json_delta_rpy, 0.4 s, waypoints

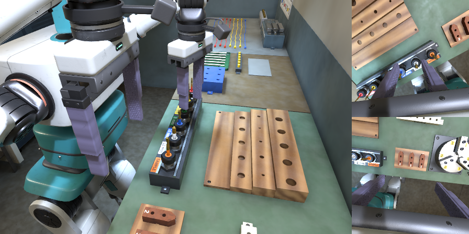R 307 -256 327, 0 0 -100, 0 -100 0, 128. L 367 30 241, 0 0 -100, -36 -93 0, 56. Base. Camera 479 -535 581, -22 79 -57, 97 25 -2

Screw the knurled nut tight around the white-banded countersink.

{"right": {"position": {"x": 0.0, "y": 0.0, "z": 0.3}}, "left": {"position": {"x": 21.0, "y": 0.6, "z": 15.6}, "rotation": {"roll": 0.1, "pitch": 0.1, "yaw": 5.5}, "grip": 0.65}, "base": {"forward": -0.1, "left": 0.0, "turn_left": 0.0}}
